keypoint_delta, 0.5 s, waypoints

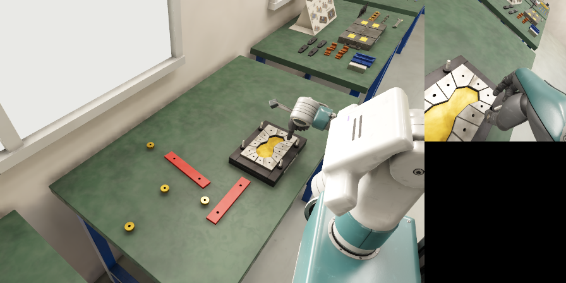R 316 754 841, -7 100 5, 43 -1 90, 18, tips 15 24 124, 15 71 126, 6 44 70, -10 41 61, -22 40 55. Base. Camera 1696, 2 69 72, 100 -2 0

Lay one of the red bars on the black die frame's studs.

R500487500502499504497500496t500500500i500500500m500499504r500499504l500500504 B500500500
